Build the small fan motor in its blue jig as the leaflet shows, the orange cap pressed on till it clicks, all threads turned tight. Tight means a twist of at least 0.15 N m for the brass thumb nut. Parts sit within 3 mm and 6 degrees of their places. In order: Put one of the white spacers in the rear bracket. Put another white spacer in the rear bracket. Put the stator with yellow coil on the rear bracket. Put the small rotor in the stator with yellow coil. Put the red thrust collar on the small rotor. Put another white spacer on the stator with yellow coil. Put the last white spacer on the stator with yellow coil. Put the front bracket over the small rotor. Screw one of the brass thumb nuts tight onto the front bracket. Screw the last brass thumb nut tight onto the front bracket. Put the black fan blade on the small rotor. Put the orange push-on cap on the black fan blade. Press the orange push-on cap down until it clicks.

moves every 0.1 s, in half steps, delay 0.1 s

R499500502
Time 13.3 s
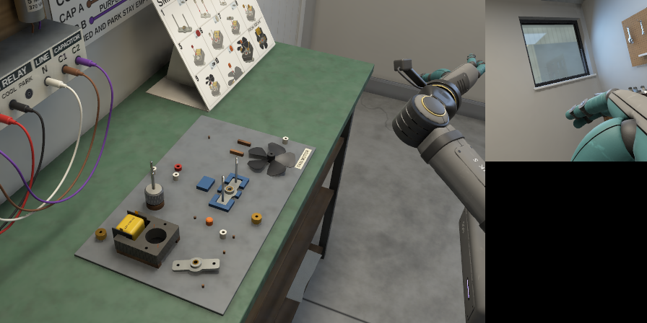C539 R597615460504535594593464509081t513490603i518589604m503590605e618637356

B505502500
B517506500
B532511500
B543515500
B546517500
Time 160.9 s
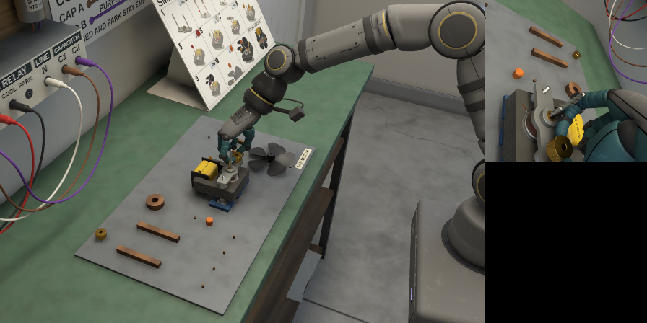C539 R504669460500600500409500459003t506527591i523549592m505537559e592589447

Rt507503498i495496497
Rt508504497i495496497
Rt508505497i496495497
Rt507505497
Rt506505498i499494498
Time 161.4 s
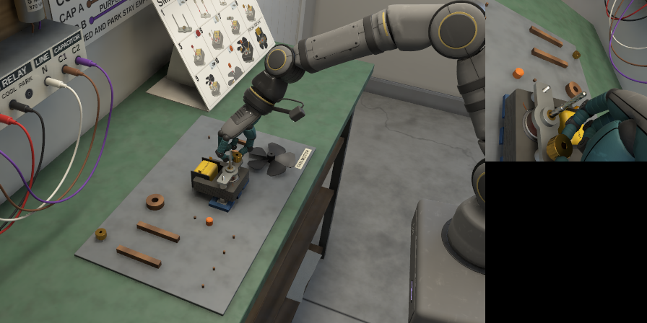C539 R504669461500600500409500459007t511525591i516551592m505537559e592589447

Rt503499500i499500500
Rt503498499i499503500
Rt502497499i499505500
R499500498t499498500i501504500
Rt494499500i506501500
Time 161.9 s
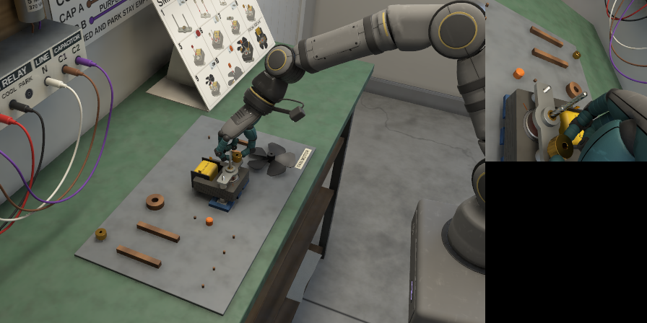C539 R504669460500600500409500459012t515522591i514555592m505537559e592589447

Rt490501500i510498500
Rt489503500i510496500
Rt493504500i505495500
Rt499506500i500494499
Rt504508499i496492498
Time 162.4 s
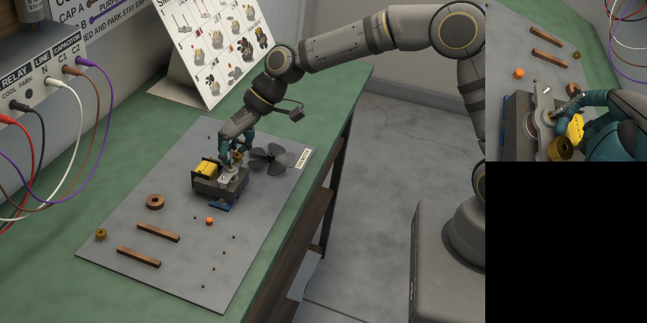C539 R504669460500600500409500459008t503524591i525552592m505537559e592589447

Rt505508498i495492497
Rt505504499
Rt506503498i497495497
Rt507503498i496496497
Rt507503498
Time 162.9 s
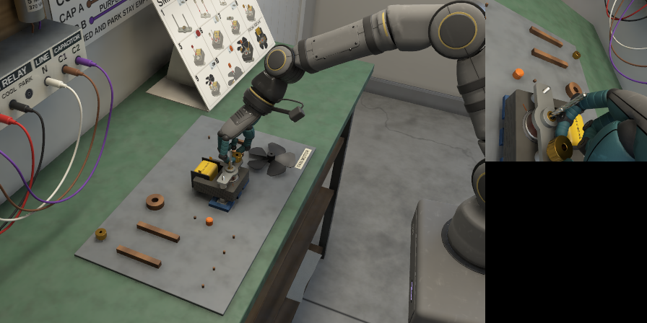C539 R504669460500600500409500459003t505528591i523549592m505537559e592589447

Rt508504498i495496497
Rt508505498
Rt508505497i496495497
hold
Rt506506497
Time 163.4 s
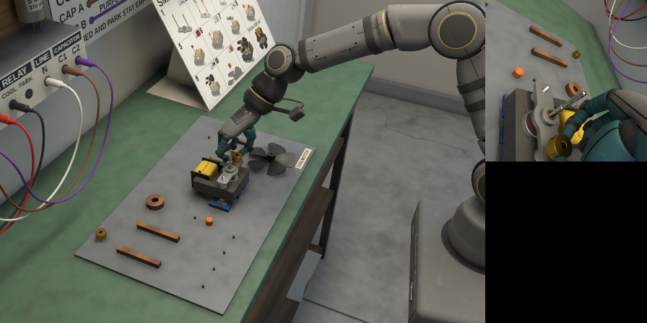C539 R504669461500600500409500459007t512525591i516551592m505537559e592589447

Rt503498500i499502500
Rt502497500i499505500
Rt501497500i500505500
Rt496499500i504503500
Rt491501500i508499500
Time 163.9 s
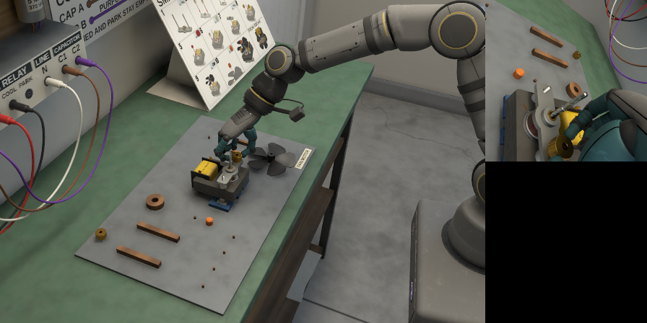C539 R504669460500600500409500459013t515522591i515556592m505537559e592589447

Rt488502500i510496500
Rt491503500i507495500
Rt497505499i502494499
Rt503507498i498493498
Rt506508498i496492497
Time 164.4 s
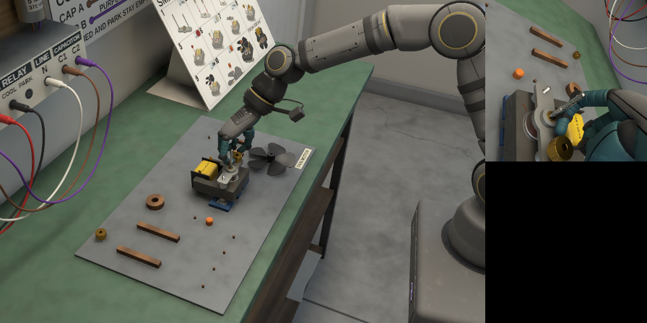C539 R504669460500600500409500459006t503525591i525551592m505537559e592589447

Rt506505499i496494498
hold
Rt506503499i496496498
Rt507503498i496496497
Rt507504498i495496497
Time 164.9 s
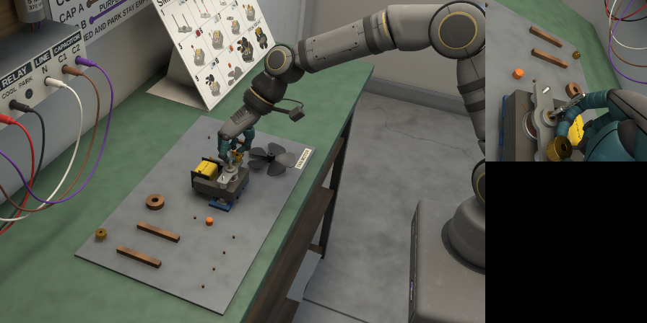C539 R504669460500600500409500459004t506527591i522549592m505537559e592589447

Rt508504498i495496497
Rt508505498
Ri497495497
Rt506506497
Rt504499499i499501500
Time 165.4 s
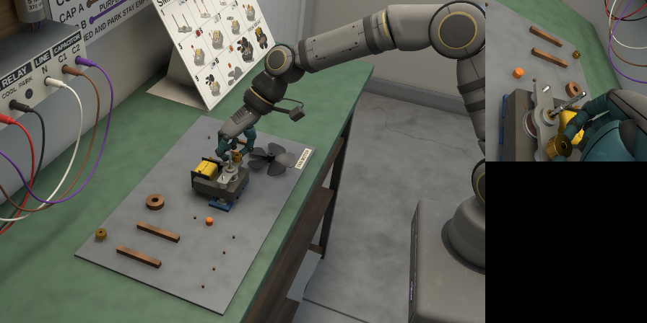C539 R504669461500600500409500459007t513525591i515551592m505537559e592589447

Rt503498499i499504500
Rt502497500i499505500
R499500498t498498500i502503500
Rt493500500i507500500
Rt489502500i511497500
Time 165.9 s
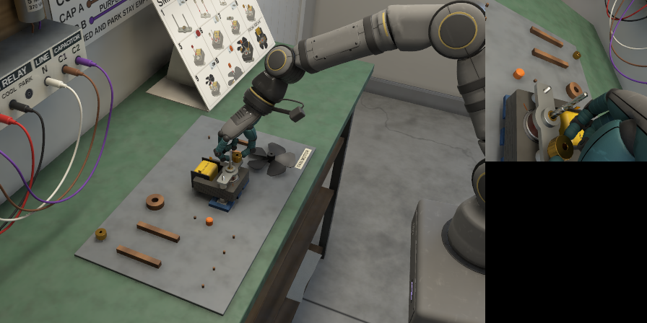C539 R504669460500600500409500459013t514522591i516556592m505537559e592589447

Rt489503500i509496500
Rt494504500i504495500
Rt501506499i499493499
Rt505508499i496492498
Rt506506499i495493498
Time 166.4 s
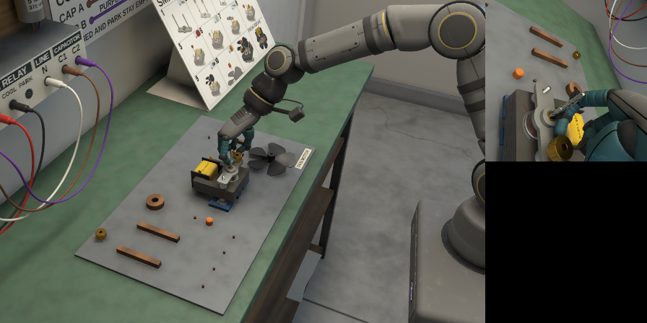C539 R504669460500600500409500459004t504527591i525549592m505537559e592589447

Rt505504499i496495498
Rt506503498
Ri496495497
Rt507503498i496496497
Rt507504498i495496497
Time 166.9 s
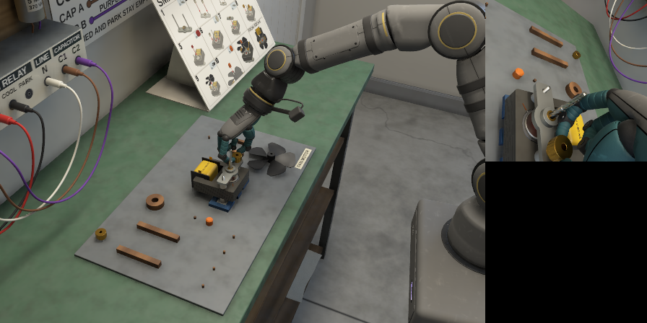C539 R503669460500600500409500459005t507526591i521549593m505537559e592589447

Rt508505498i496496497
Rt508505498i497495497
hold
Rt504499500i498500500
Rt503498499i498503499
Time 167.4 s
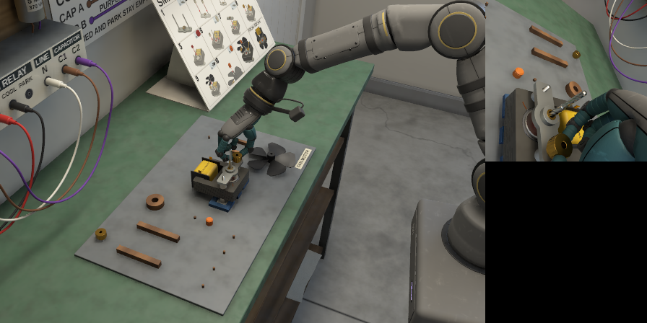C539 R504669461500600500409500459007t513525591i516551592m505537559e592589447

Rt503497499i499505499
Rt500498499
Rt495499500i505502500
Rt490501500i509498500
Rt488502500i510496500
